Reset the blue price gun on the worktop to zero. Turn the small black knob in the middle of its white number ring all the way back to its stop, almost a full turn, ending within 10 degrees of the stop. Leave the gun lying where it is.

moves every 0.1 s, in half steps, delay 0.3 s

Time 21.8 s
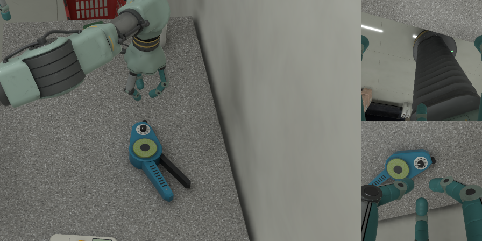C548 R503753498500600500563500578025t500480647i518510646m482510647e462682441 L410711522500600500580500440142t500582647i571459647m429459647e344667544

R497550498e498560511 L496550500e504556498
R497548498e498560511 L496550500e505556496
R496544500e498558511 L497546498e504554493
R496532500e496550510 L497534498e504544490
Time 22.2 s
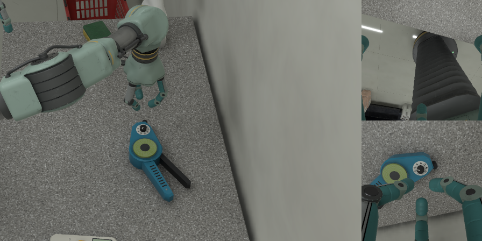C548 R503762498500600500563500578025t500480647i518510646m482510647e462690441 L410720522500600500580500440142t500582647i571459647m429459647e344675544

L497518498
hold
hold
hold
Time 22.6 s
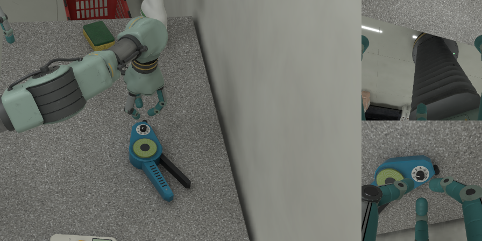C548 R503769498500600500562500578025t500480647i518510646m482510647e461699441 L410727522500600500580500440142t500582647i571459647m429459647e344683543

hold
R498514496500502500500
R500528496500504500500
R501544491500506500500
R503552492500508500500
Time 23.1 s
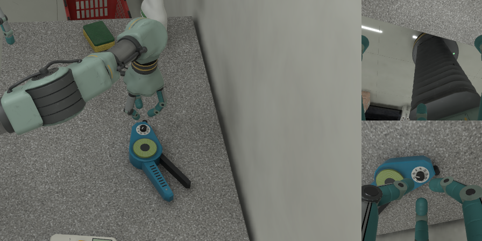C548 R503769498500600500563500578025t500480647i518510646m482510647e461700441 L410728522500600500580500440142t500582647i571459647m429459647e344685543

R502550494500508500500
R498546496500508500500
R497534498
R496524500
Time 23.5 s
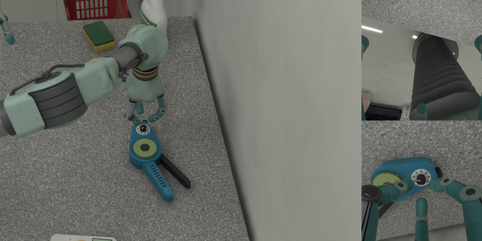C548 R504775498500600500565500576025t500480647i518510646m482510647e462703441 L410728522500600500580500440142t500582647i571459647m429459647e344685543

R497514498
hold
R497500498
hold
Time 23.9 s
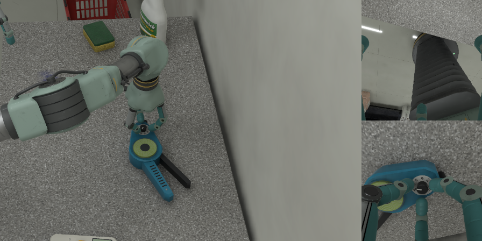C548 R504782497500600500567500574025t500480647i518510646m482510647e463706441 L410728522500600500580500440142t500582647i571459647m429459647e344685543

hold
Rt500505500i496498501m505497500
hold
Rt500505500i496498500m505497500
Rt500505500i495497500m505497500
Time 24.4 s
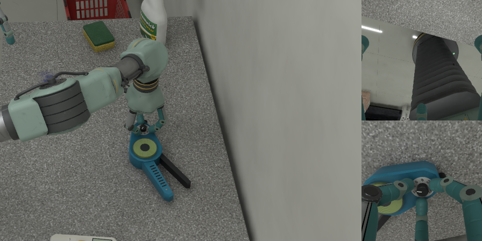C548 R504783497500600500567500574025t500480647i518510646m482510647e463707441 L410728522500600500580500440142t500582647i571459647m429459647e344685543

Rt500505500i495497500m505497500
Rt500501499i498499499m502499499
Rt500504497i494497496m507496496
Rt500508495i489494493m511494493
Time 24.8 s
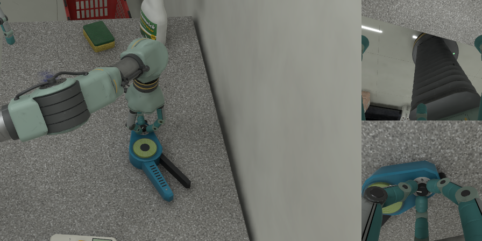C548 R504783497500600500567500574014t500485647i514508647m487507647e463706441 L410728522500600500580500440142t500582647i571459647m429459647e344685543

Rt500510495i487493492m513493492
hold
R496496500501492498500
R496496500501474498500
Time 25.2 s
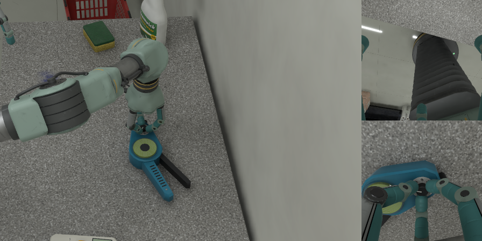C548 R504783497500600500567500574012t500486646i513507647m488507647e463707441 L410728522500600500580500440142t500582647i571459647m429459647e344685543

R496496500500448500500 L496498500
R497496498500418500500
R497496498500394500500
R497496498500374500500
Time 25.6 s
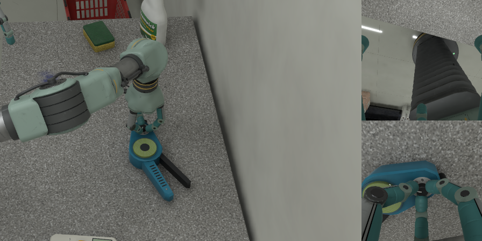C548 R504783497500600500562500578012t500486646i513507646m488506646e463706441 L410728522500600500580500440142t500582647i571459647m429459647e344685543

R497496498500360500500
R497496498500354500500
R496496500500350500500
R496496500500350500500
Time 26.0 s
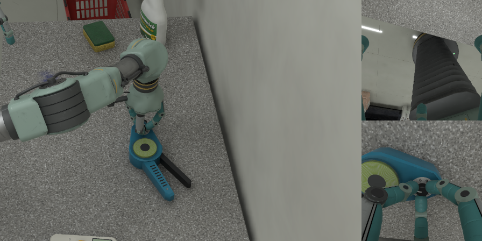C548 R504783497500600500511500599012t500487646i513508646m488506646e463706441 L410728522500600500580500440142t500582647i571459647m429459647e344685543

R496496500500350500500i489492493m513495493
R496496500500350500500
R496496500501350498500
R496496500501350498500
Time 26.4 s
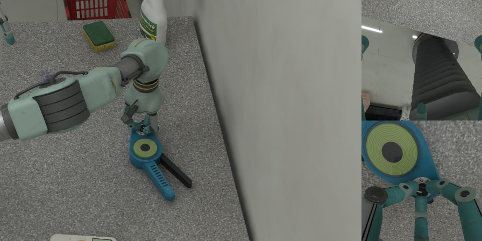C548 R504783497500600500436500577012t500487646i512508646m488506646e463706442 L410728522500600500580500440142t500582647i571459647m429459647e344685543

R497496498500350500500
R497496498500350500500
R497496498500350500500
R497496498500350500500
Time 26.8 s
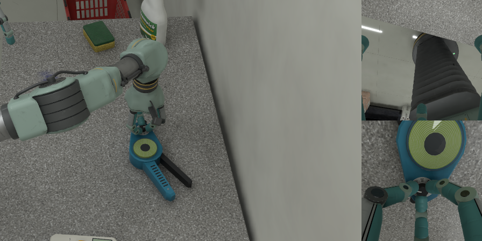C548 R504783497500600500400500507012t500487646i513507646m488506646e463706441 L410728522500600500580500440142t500582647i571459647m429459647e344685543

R497496498501350498500
R497496498501352498500
R496496500501350498500
R496496500498350499500
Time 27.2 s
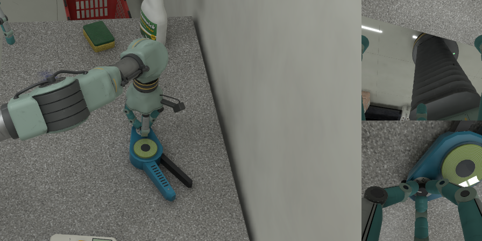C548 R504783497500600500426500433012t500487646i513507646m488506646e463706442 L410728522500600500580500440142t500582647i571459647m429459647e344685543

R496496500498350499500
R497496498498350499500
R497496498500350500500
R497496498500350500500i489491493m513495493
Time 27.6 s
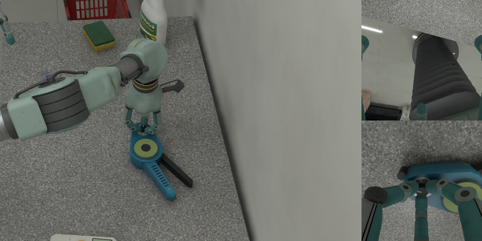C548 R504783497500600500497500400012t500487646i513507646m488506646e463706441 L410728522500600500580500440142t500582647i571459647m429459647e344685543

R497496498500350500500
R497496498500352500500
R496496500500358500500
R496496500500374500500
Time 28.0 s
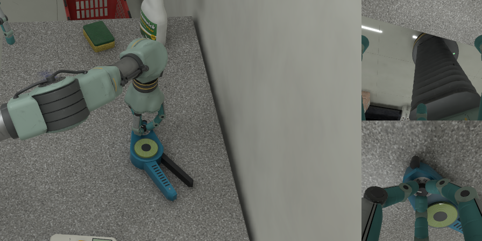C548 R504783497500600500570500429012t500486646i513507646m488506646e463706442 L410728522500600500580500440142t500582647i571459647m429459647e344685543

R496496500500394500500
R496496500500418500500
R497496498500444500500
R497496498500468500500
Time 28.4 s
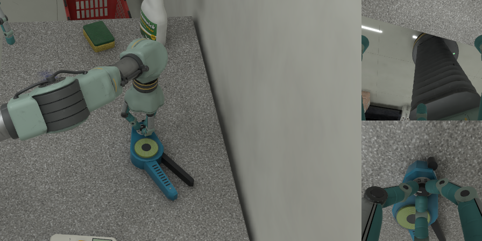C548 R504783497500600500600500495012t500486646i513507646m488506646e463706442 L410728522500600500580500440142t500582647i571459647m429459647e344685543

hold
hold
hold
hold
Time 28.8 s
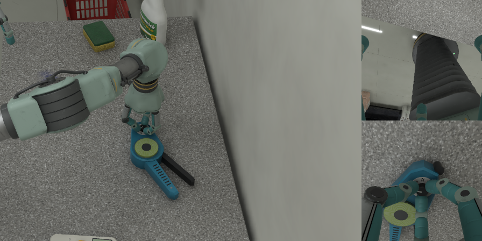C548 R504783497500600500597500526012t500486646i513507646m488506646e463706442 L410728522500600500580500440142t500582647i571459647m429459647e344685543

Rt500505498i494496497m507498497
Rt500499500i499500500m500499500
Rt500498500i501501500m499501500
Rt500497500i502501500m498501500
Rt500497500i503502500m497502500
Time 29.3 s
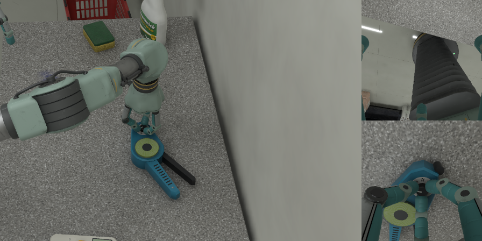C548 R504783497500600500596500527013t500486646i514507647m488507647e463706442 L410728522500600500580500440142t500582647i571459647m429459647e344685543

Rt500497500i503502500m497502500
R496496500
hold
hold
Ri500499500
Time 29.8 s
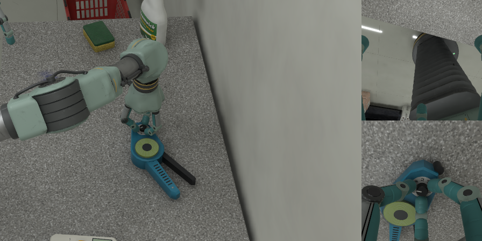C548 R504783497500600500596500527019t500482646i516509647m485508647e463706442 L410728522500600500580500440142t500582647i571459647m429459647e344685543

R497488498t500499500i500500499m499501500
R497474498i500500499
R497454498500504500500i500501500m499501500
R496432500500512500500
R496408500500518500500
R496384500500522500500
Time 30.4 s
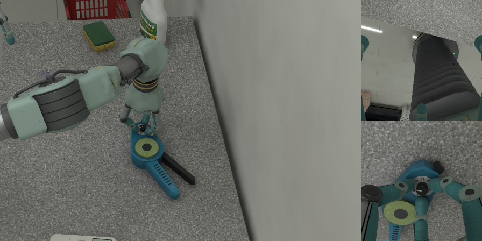C548 R504782497500600500596500527023t500481646i517509646m483509647e463705441 L410728522500600500580500440142t500582647i571459647m429459647e344685543

R496380500500524500500t500499500
R494392498500526500500
R494422498500522500500
R495454497
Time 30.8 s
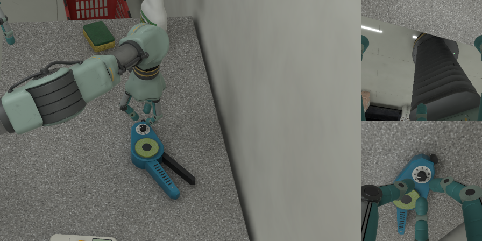C548 R504770497500600500598500520024t500480646i518510646m483510647e461699442 L410728522500600500580500440142t500582647i571459647m429459647e344685543

hold
R497492498
hold
hold
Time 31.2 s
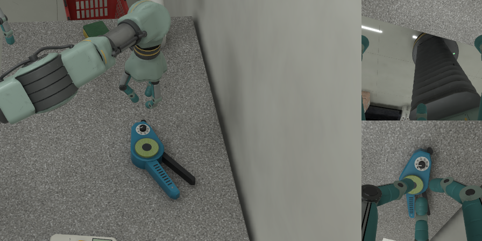C548 R504756497500600501600500508024t500479646i518510647m483510647e458693443 L410728522500600500580500440142t500582647i571459647m429459647e344685543

hold
hold
hold
hold
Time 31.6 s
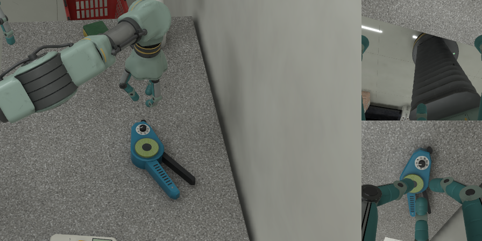C548 R504755497500600500600500507024t500479646i518510647m483510647e458692443 L410728522500600500580500440142t500582647i571459647m429459647e344685543

hold
hold
hold
hold
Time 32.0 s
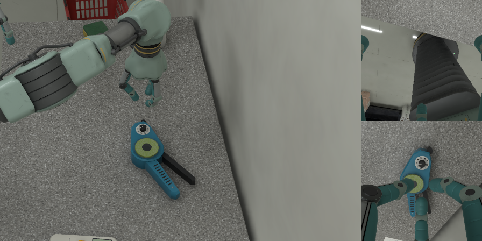C548 R504755497500600500600500507024t500479646i518510647m483510647e458692443 L410728522500600500580500440142t500582647i571459647m429459647e344685543

done
